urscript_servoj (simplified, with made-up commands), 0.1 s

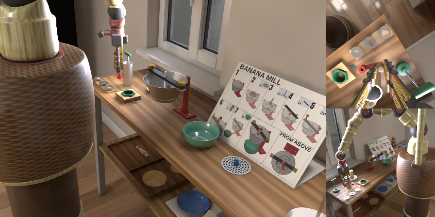R joints -31 45 34 71 0 30 72, 583 333 93, 1 1 -100, 65 76 1, 20. Torso joints 416. Base. Camera -289 -886 665, 62 62 -48, 73 -69 5
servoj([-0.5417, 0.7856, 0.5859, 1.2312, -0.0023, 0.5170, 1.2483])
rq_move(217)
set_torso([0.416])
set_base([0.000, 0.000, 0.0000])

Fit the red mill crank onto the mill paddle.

servoj([-0.5404, 0.6927, 0.5691, 1.2830, -0.0022, 0.5828, 1.2470])
rq_move(253)
